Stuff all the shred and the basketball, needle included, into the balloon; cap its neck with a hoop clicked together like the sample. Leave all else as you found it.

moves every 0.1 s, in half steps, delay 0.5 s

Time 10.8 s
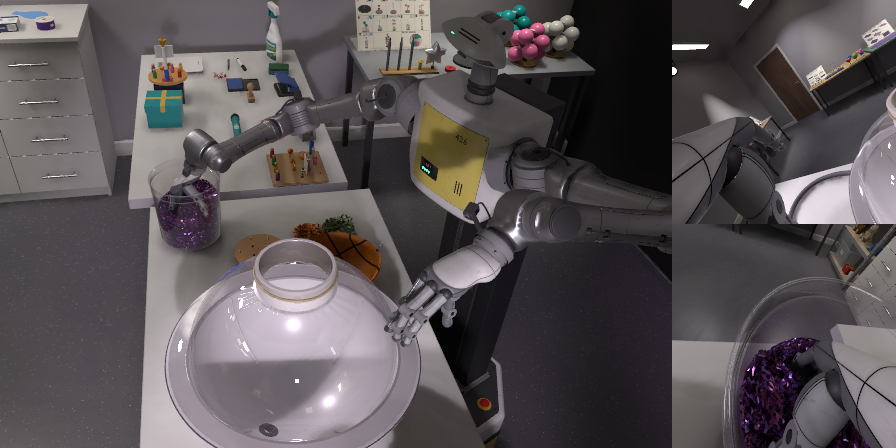C538 R407775606529592476413536533079t511503634i525598635m506598635r489599631e486720665 L545671405471593479576536554104t509510633i525388635m506387635r489387631e666640437

Rt500502500i500499500m500499500r500497501
Rt501505500i500495500m500495500r501493501
R502498502t501508500i500491500m500492500r501490501
R504500502t502510500i500489500m500490500r500489500
Rt502512500i500489500m500490500r500489500
Rt502511500i500489500m500490500r500489500
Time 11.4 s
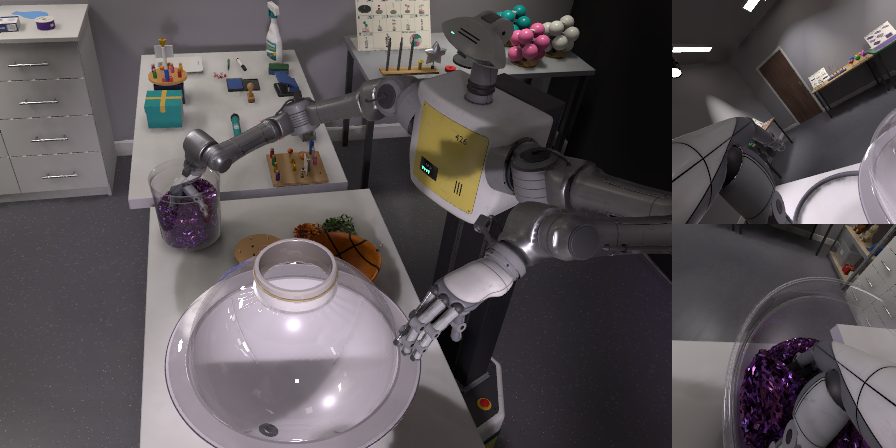C538 R407776606529592476413536533079t511503634i525598635m506598635r488599631e486720665 L546671402469593478575538554104t509510633i525388635m506387635r489387631e667640438

R504498500t502511500i500488500m500490500r500489500
Rt502510500i500488500m500489500r500489500
Rt502510500i500488500m500489500r500489500
R504498502t502511500i500488500m500489500
Rt502511500i500493500m500495500r500494500
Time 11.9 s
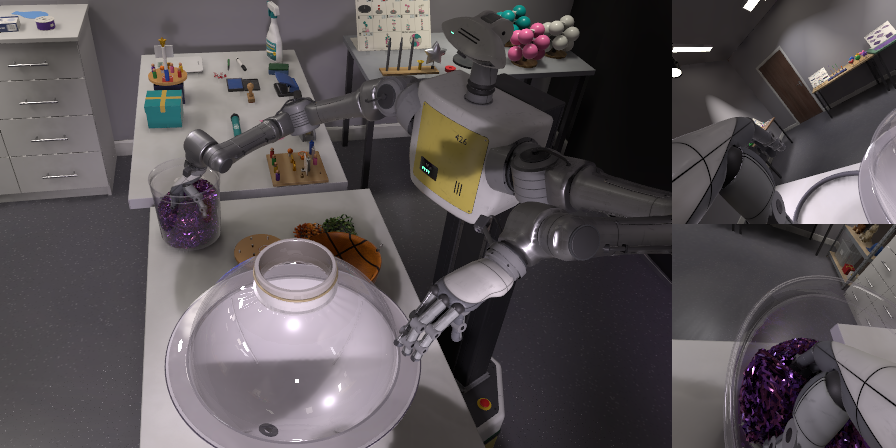C538 R407776606529592476413536533055t512513634i525586635m506585635r489584632e486720665 L546671402469593478575538554104t509510633i525388635m506387635r489387631e667640438

R504500500t502512500i500493499m500495500r500495499
Rt501509498i499493498m500497499r500493499
R504500500t502517495i499487496m500493498r500492500
R504500500t502524492i498484495m500491497r500492500
R502498500t502522494
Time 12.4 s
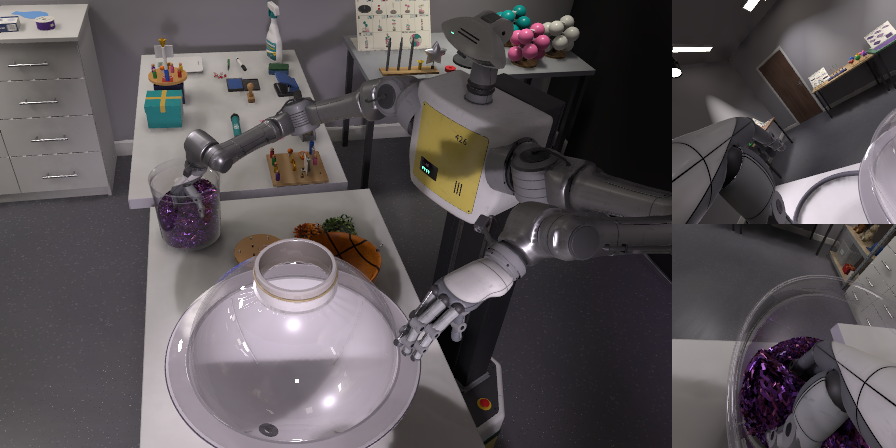C538 R408776606530592476413537533029t514524635i525570636m506568636r489569632e487720665 L546671402469593478575538554104t509510633i525388635m506387635r489387631e667640438

R502496500t501519494
Rt501518494i498490497
R502496502t502519494m499495499r500497499
R502494500t501518495i499490497
R502492500t501517495r500496499
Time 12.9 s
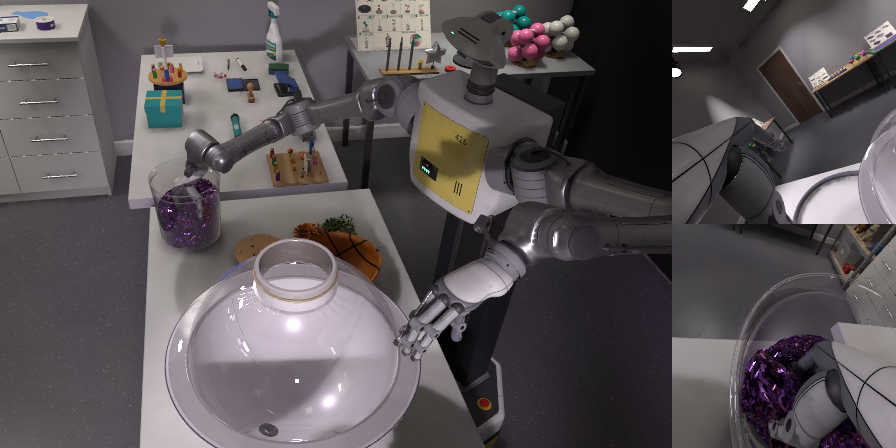C538 R408776606530592476413537533012t516533633i525561634m507561634r489560632e487720665 L546671402469593478575538554104t509510633i525388635m506387635r489387631e667640438

R500486502t501515496i499491497
R500474504t501511497i499493498r500496500
R500450504t501509498i499495499m501497499
R499428506t501507498i499496499
R497410508t501507499i499496499m500498500
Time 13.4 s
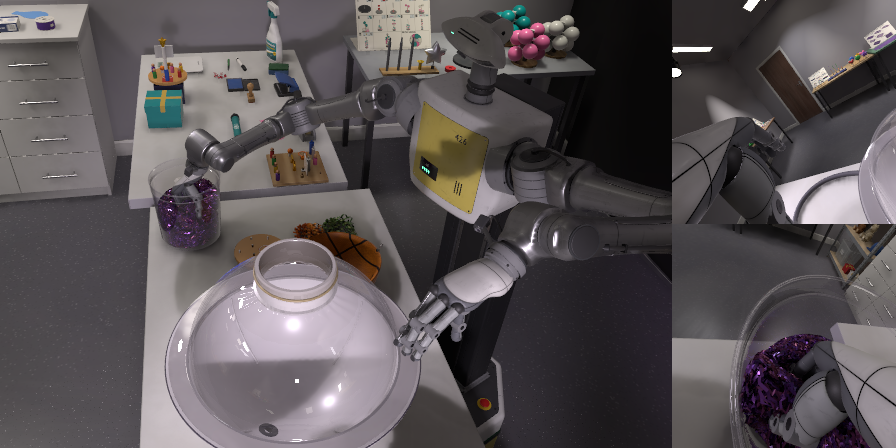C538 R408775606530592476413537533010t516534634i525560635m506560635r489558632e487720666 L546671402469593478575538554104t509510633i525388635m506387635r489387631e667640438

R497402510t501506499
R497396510i500496499e479446508
R497396508t501507499e479446506
R497398508r500497499e480448502
R495398508t501507499
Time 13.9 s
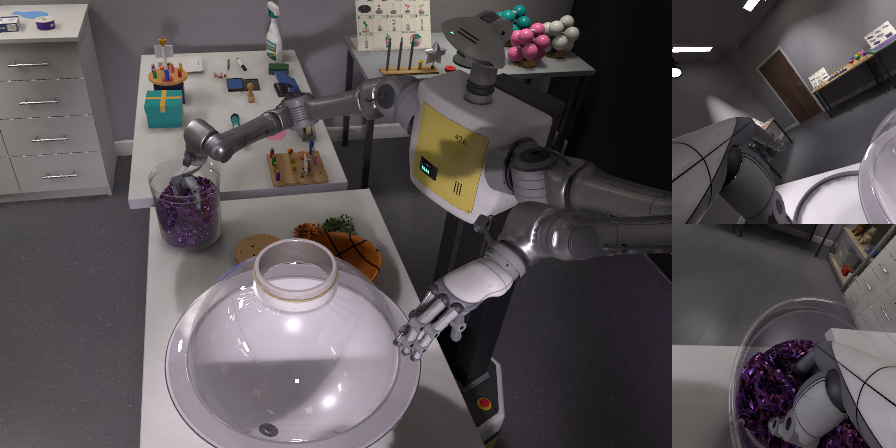C538 R408763607529592476413536533013t515530634i525560636m507560635r489556632e485713668 L546671402470593478575538554104t509510633i525388635m506387635r489387631e667640438

R497402508
R497410508i499497500
R499432506
R499456506i499497499
R502480504i499496499
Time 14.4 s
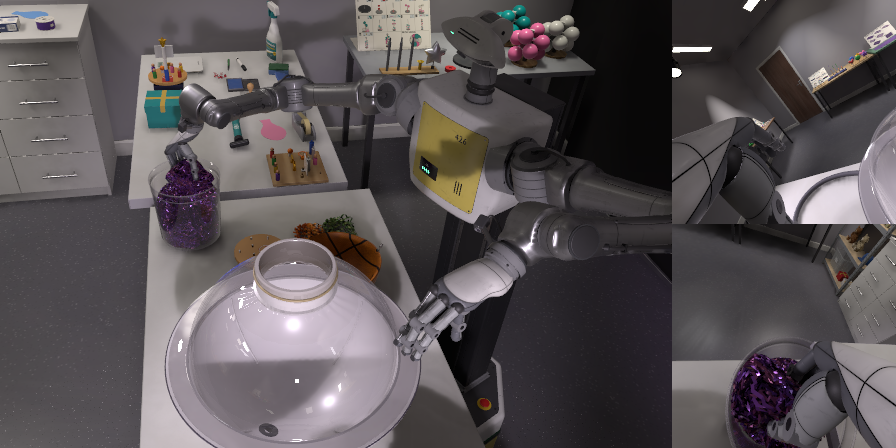C538 R406737609529592476413536533016t515528635i526560636m506559635r489555632e480700670 L546671402469593478575538554104t509510633i525388635m506387635r489387631e667640438

R502492502
hold
hold
hold
hold
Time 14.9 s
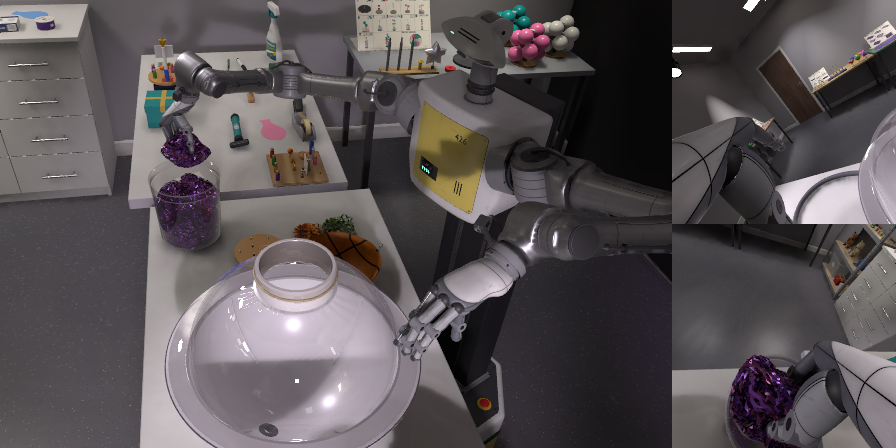C538 R406719610529592476413537533016t515527635i525561636m506559635r489554632e478692670 L546671402469593478575538554104t509510633i525388635m506387635r489387631e667640438

R502500502
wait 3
R521476466502488502500e492480495
R540454431502476504500e483462488
R550440414503470506500e477450482
R552440412501470506500e476456476
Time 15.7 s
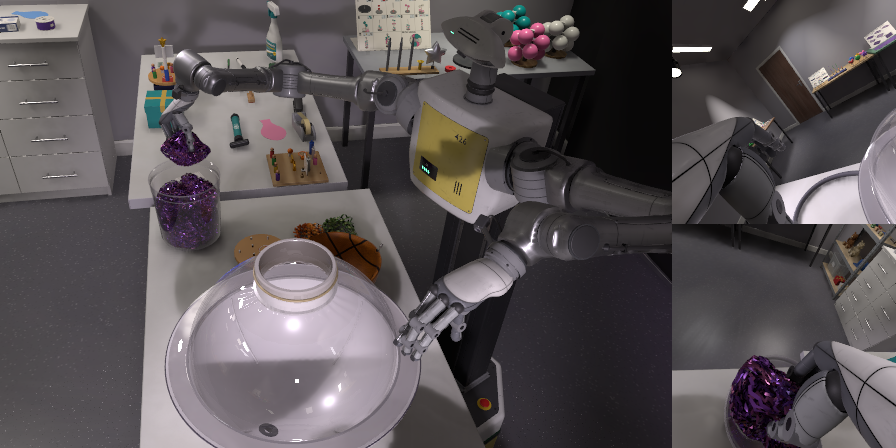C538 R406719610530592476413537533016t515527635i525561637m506559635r489554632e478692670 L546671402469593478575538554104t509510633i525388635m506387635r489387631e667640438

R552440412501468506500e471464463
R550442414501468506500e471460461
R550442414502470504500e470464455
R552442414500470504500e472458455
R552442414499470506500e470454451
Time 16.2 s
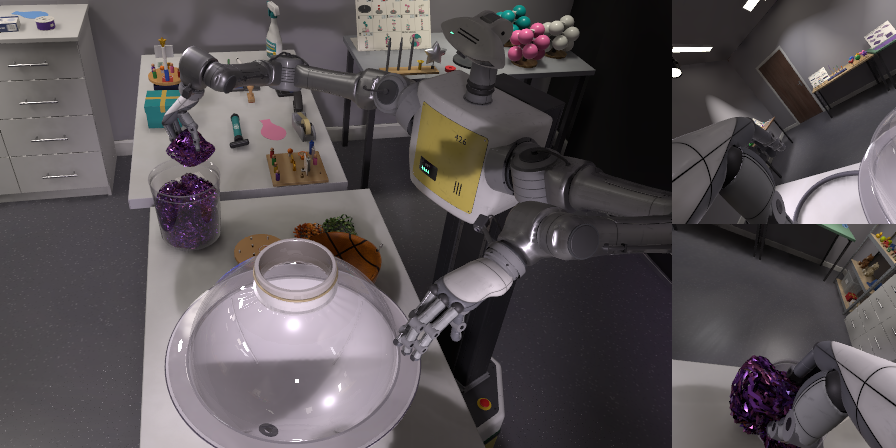C538 R414709594530594484407533517016t515527635i525561637m506559635r489554632e474683667 L546671402470593478575538554104t509510633i525388635m506387635r489387631e667640438

R550442414501470506500e473456445
R550442414502470504500e471460437
R550442414502470504500e474456433
R551442416500470504500e479448436
R551442416499468506500e480456428
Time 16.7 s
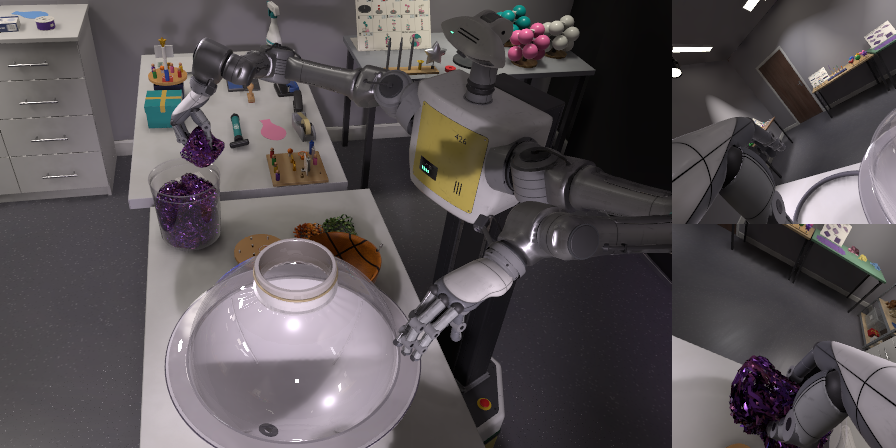C538 R427695572528596494404527491016t515527635i525561637m506559635r489554632e467672656 L546671402470593478575538554104t509510633i525388635m506387635r489387631e667639438

R551446416501468506500e482458424
R552450414502470504500e487454421
R554452412500470504500
R554456412500470502500e493464415
R554460410500470502500e499458416
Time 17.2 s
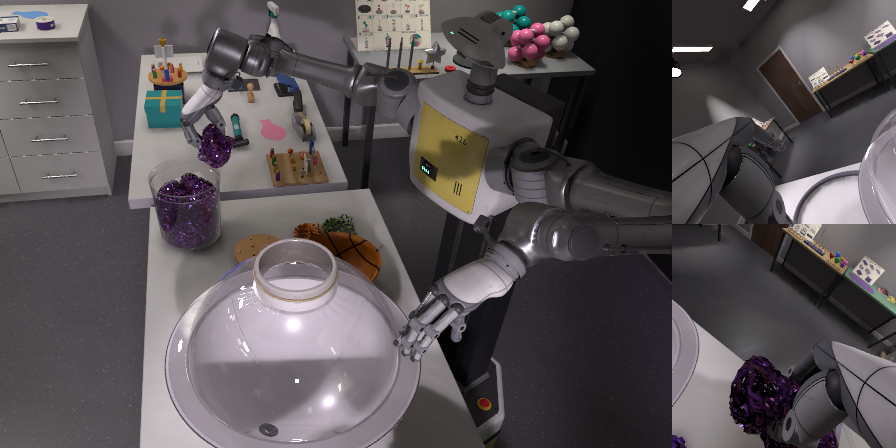C538 R439680550523597504409523465016t515527635i525561637m506559635r489554632e460660639 L546672402470593478575538554104t509510633i525388635m506387635r489387631e667640438

R556464410500470502500e502466410
R558470411502470502500e504478406 L502498504
R558474411502468502500
R558478411500468502500
R558480409500470500500
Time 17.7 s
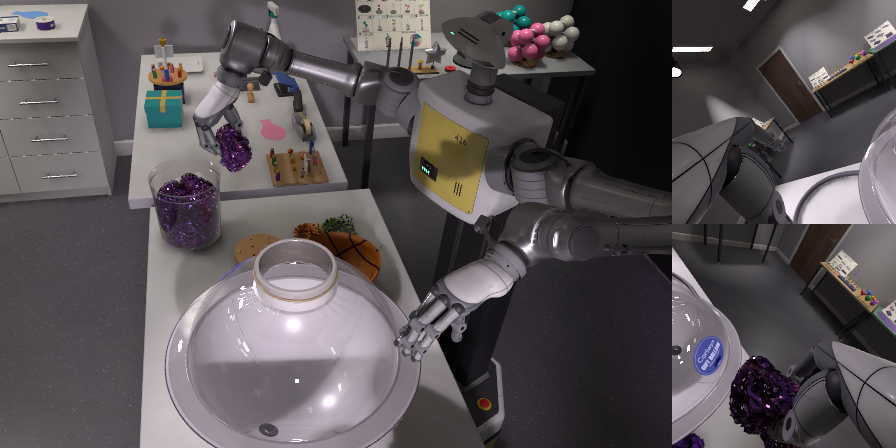C538 R452669526518598512421522442016t515527635i525561637m506559635r489554632e458649618 L546672402470593478575538554104t509510633i525388635m506387635r489387631e667640438

R558484409500470500500
R560488409500470500500
R560492409500470498500
R560494409500472498500
R560494409500472498500
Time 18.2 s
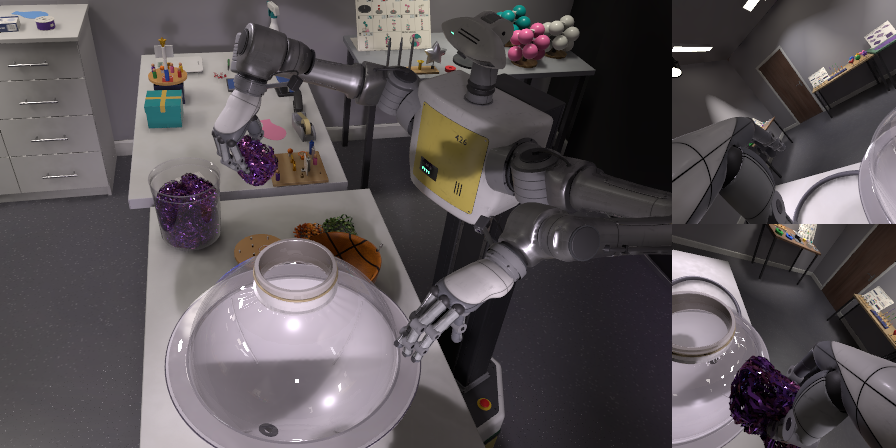C538 R467662501513597518440522423016t515527635i525561637m506559635r489554632e461643592 L546672402470593478575538554104t509510633i525388635m506387635r489387631e667640438

R558494413500470498500
R553494418500472500500
R548494428500476500500
R535496449498484500500
R523496470498490500500e531492469
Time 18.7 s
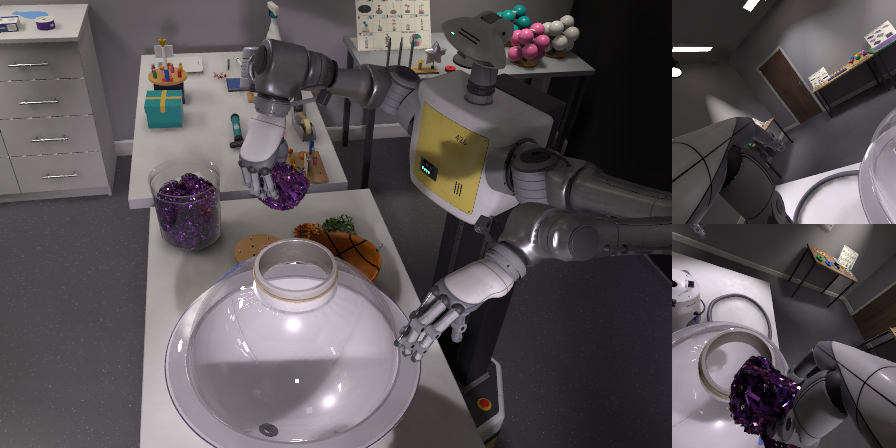C538 R482660476509597524464525410016t515527635i525561637m506559635r489554632e470641567 L546672401470593478575538554104t509510633i525388635m506387635r489387631e667640438

R507496491
R502496502498498500500
hold
hold
hold
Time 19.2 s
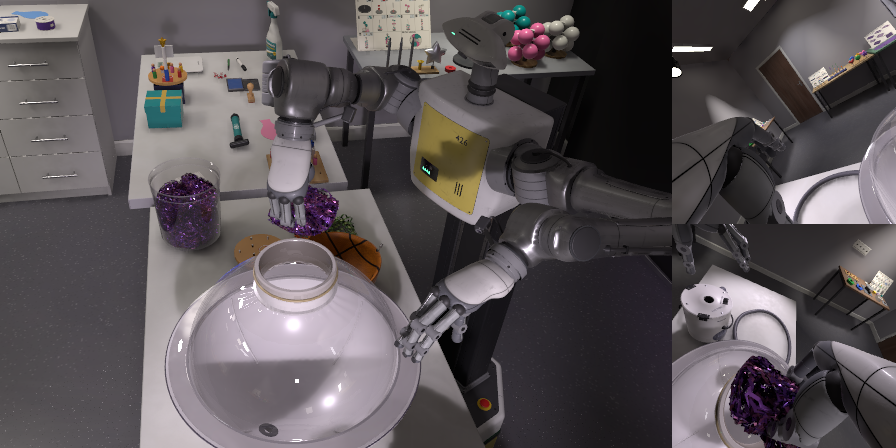C538 R493659459505596526481527405016t515527635i525561637m506559635r489554632e482638551 L546672401469593478575538554104t509510633i525388635m506387635r489387631e667640438

hold
hold
R499498506
hold
hold
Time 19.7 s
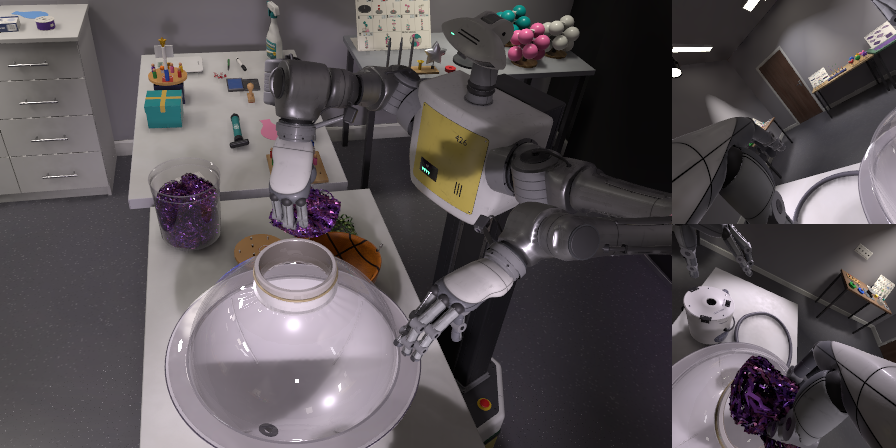C538 R493659458504597526482526405016t515527635i525561637m506559635r489554632e483638551 L546672402469593478575538554104t509510633i525388635m506387635r489387631e667640438

hold
R506538505
R508580505
R504598504
R502590502
R502586504
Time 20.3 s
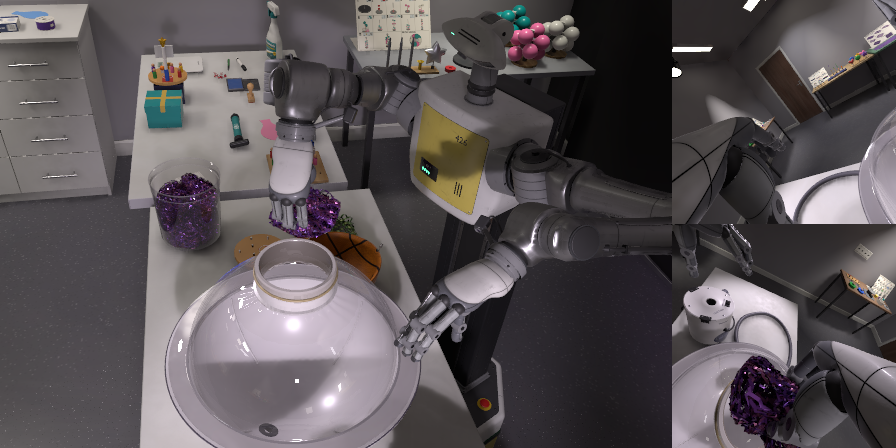C538 R493659459504597526482526405016t515527635i525561637m506559635r489554632e483638551 L546672402469593478575538554104t509510633i525388635m506387635r489387631e667640438

R504582504
R502582504e487548507
R502582504
R500582504
R500582504
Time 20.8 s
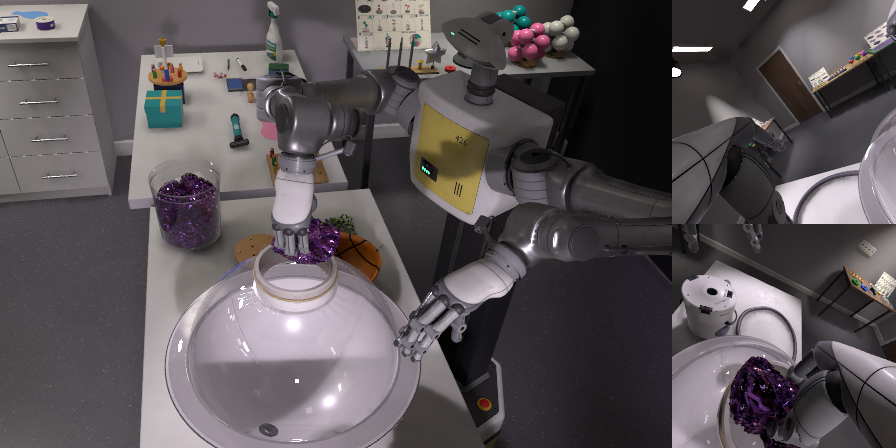C538 R494679458504597526482526405016t515527635i525561637m506559635r489554632e477653553 L546672402470593478575538554104t509510633i525388635m506387635r489387631e667640438

R500574504
R502562504
R504544504
R502526504
R502510504
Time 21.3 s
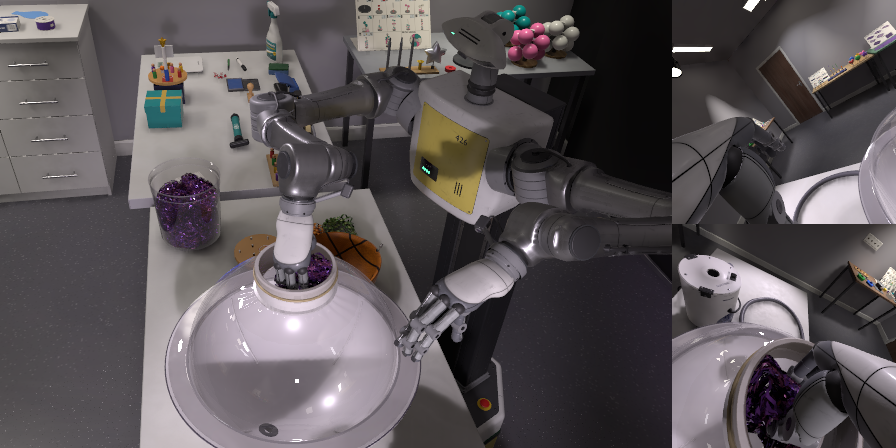C538 R494702458504597526482526405016t515527635i525561637m506559635r489554632e474665555 L546672402469593478575538554104t509510633i525388635m506387635r489387631e667640438

hold
hold
hold
hold
hold
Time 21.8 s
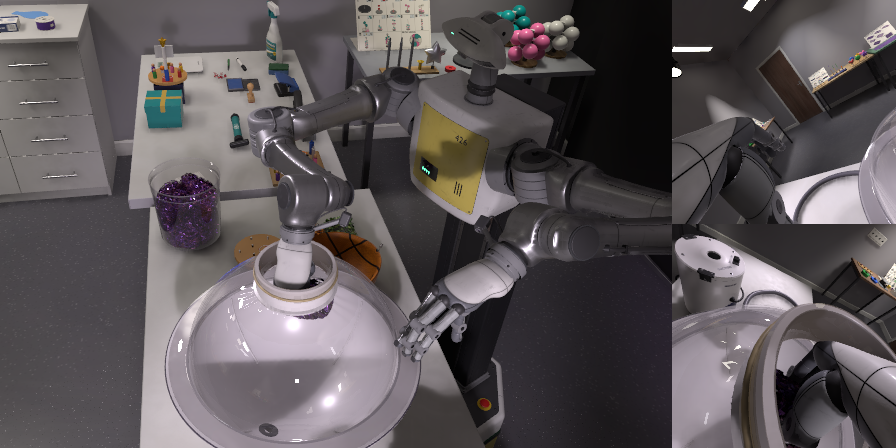C538 R494714459504597526482526405016t515527635i525561637m506559635r489554632e473672555 L546672402469593478575538554104t509510633i525388635m506387635r489387631e667640438

Rt500499500i501507501m501509502r499510502
Rt497485500i501525501m501524502r500525503
Rt496475498i500536499m500535500r500544499
Rt496476498i498529498m500527499r501536497
Ri499520497m500518498r500521497
Rt499495499i499508498m500510498r500508498
Ri500503499m500506499
hold
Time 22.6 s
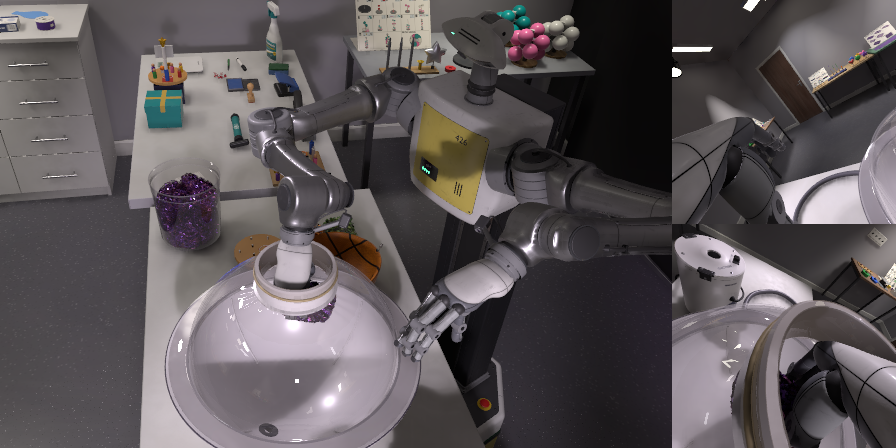C538 R494714459504597526482526405051t512514635i526583638m507581637r488579635e473672555 L546672402469593478575538554104t509510633i525388635m506387635r489387631e667640438

hold
hold
hold
R500478502t501504500i500496500m500497500r500497500
R500458502t501507500i500493500m500494500r500493500
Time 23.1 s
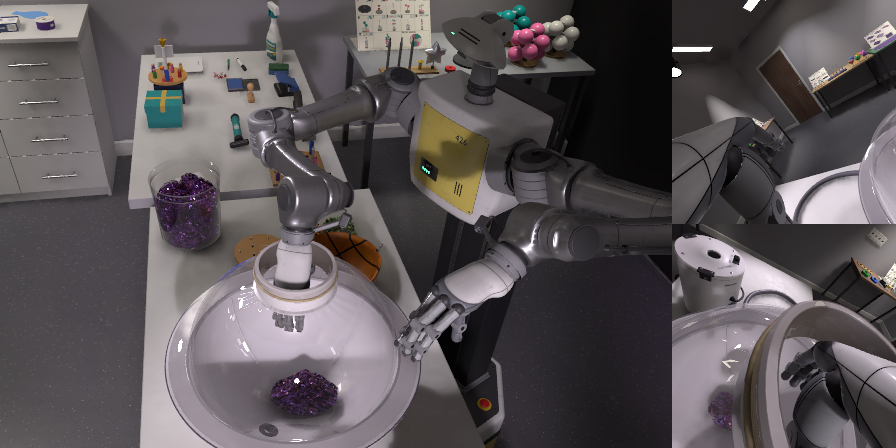C538 R494714459504597526482526405084t510501634i525602635m507601635r489602631e473672555 L546672402469593478575538554104t509510633i525388635m506387635r489387631e667640438

R502444504t502510500i500490500m500491500r500490500
R502440504t501506500i500494500m500495500r500494500
R500420502t501505500i500494500m500495500r500495500e509448493
R498400502i500498500m500501500
R500388502t501510500i500494500m500499500
